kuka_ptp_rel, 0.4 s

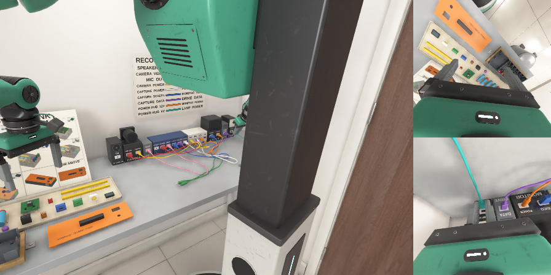R joints 54 67 -117 67 -3 -2 111, 489 -661 49, 49 -7 -87, 15 99 0, 15. L joints 19 68 -52 125 54 -78 77, 368 341 212, 0 0 -100, -41 91 0, 110. Torso joints 840. Base. Camera -291 397 548, 64 -66 -39, -70 -71 5

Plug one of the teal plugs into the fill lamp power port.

R: PTP_REL {A1 0.37, A2 0.12, A3 -0.37, A4 0.21, A5 0.11, A6 -0.03, A7 -0.03}
R: GRIP(0.1)
